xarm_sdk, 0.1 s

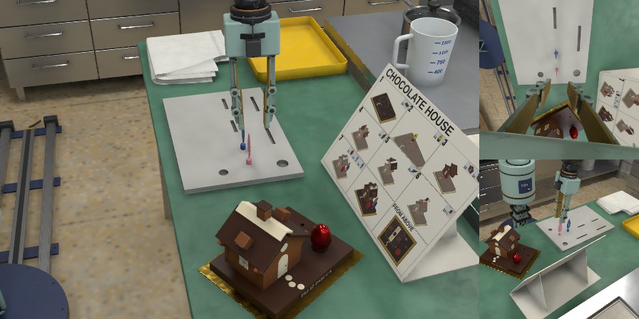R 802 -142 163, 1 -14 -99, 99 -17 3, 47. Camera 512 -1253 909, 18 78 -61, 97 -23 0
arm.set_servo_cartesian([802.3, -142.3, 163.3, 178.3, 7.7, 80.2])
arm.set_gripper_position(228)

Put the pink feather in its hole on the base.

arm.set_servo_cartesian([796.2, -115.3, 155.3, 179.9, 8.0, 87.4])
